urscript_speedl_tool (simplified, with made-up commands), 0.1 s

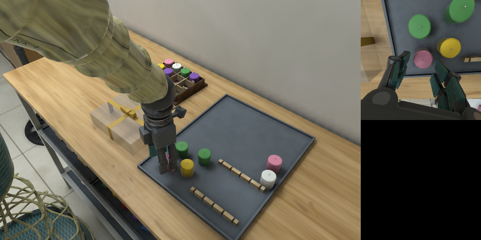R -66 615 490, -1 100 0, 46 0 -89, 54. Base. Camera 675, -2 69 72, 100 3 0

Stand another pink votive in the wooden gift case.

speedl(in_tool([0.000, 0.002, 0.003, 0.00, 0.00, 0.00]), a=5)
rq_move(220)
set_base([0.000, 0.000, 0.00])
